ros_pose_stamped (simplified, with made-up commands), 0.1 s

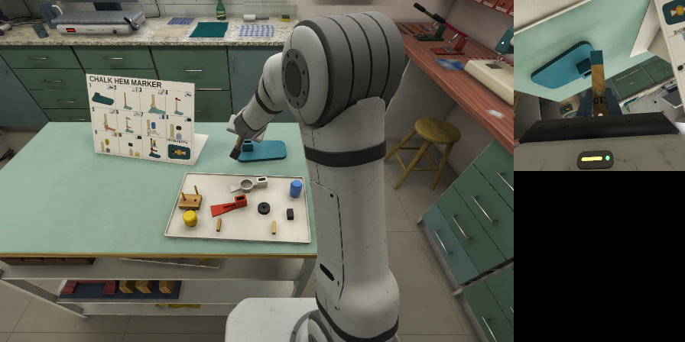R 662 195 152, 70 14 -70, 15 93 33, 23. Base. Camera 4 150 667, 68 0 -73, 0 -100 0
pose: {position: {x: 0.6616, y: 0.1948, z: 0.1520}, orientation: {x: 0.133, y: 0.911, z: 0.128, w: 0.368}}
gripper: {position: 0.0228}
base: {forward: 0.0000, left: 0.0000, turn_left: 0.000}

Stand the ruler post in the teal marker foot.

pose: {position: {x: 0.6881, y: 0.1914, z: 0.1591}, orientation: {x: 0.076, y: 0.904, z: 0.085, w: 0.411}}
gripper: {position: 0.0000}
